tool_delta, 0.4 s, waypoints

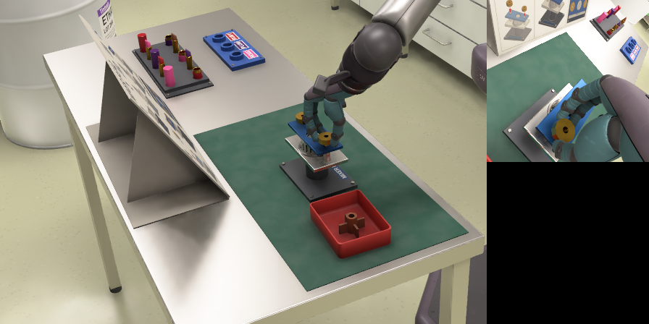R 73 783 1256, 0 100 0, -64 0 77, 22, tips 14 27 124, 24 63 126, 6 64 125, -10 43 56, -22 42 51. Base. Camera 903, -5 55 83, 100 10 0

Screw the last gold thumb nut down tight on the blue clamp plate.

R499503501500500501486t502504499i499498499m500498499r500500500l501499500 B500500500
